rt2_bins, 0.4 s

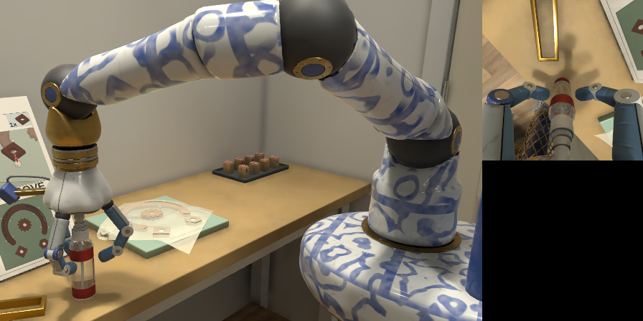R 465 345 54, 0 0 -100, 26 -97 0, 43, tips 0 -30 133, 25 15 132, -26 15 133. Base. Camera -24 780 383, 45 -85 -26, -88 -48 3

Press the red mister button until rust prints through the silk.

0 127 128 109 128 128 128 178 128 128 128 128 128 128 128 128 128 128 128 128
